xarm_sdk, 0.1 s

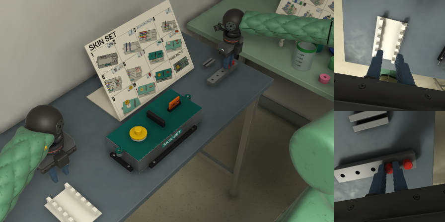R 829 -484 39, 0 0 -100, 19 -98 0, 14. L 647 339 162, 0 0 -100, 19 -98 0, 26. Camera -65 519 1099, 56 -43 -71, -60 -80 1
right.set_servo_cartesian([828.9, -484.4, 38.8, -179.9, 0.2, 11.2])
right.set_gripper_position(110)
left.set_servo_cartesian([647.2, 338.5, 161.8, -179.9, 0.1, 10.9])
left.set_gripper_position(197)

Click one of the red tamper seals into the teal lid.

right.set_servo_cartesian([827.9, -479.8, 65.3, -180.0, 0.1, 11.2])
right.set_gripper_position(0)
left.set_servo_cartesian([647.0, 338.4, 162.0, -180.0, 0.1, 10.9])
